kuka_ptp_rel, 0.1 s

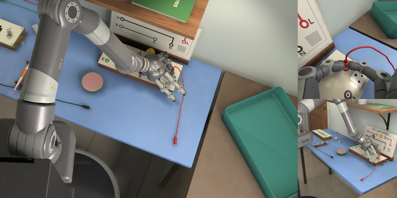R joints 7 57 -33 114 46 -29 114, 501 -489 81, 22 -78 -59, -96 -26 -1, 7, tips 0 -19 157, 30 126 155, 0 11 160, -30 126 155. Torso joints 769. Base. Camera -256 -244 1410, 42 -9 -90, 1 -99 11

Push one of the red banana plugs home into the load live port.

GRIP(0.0)
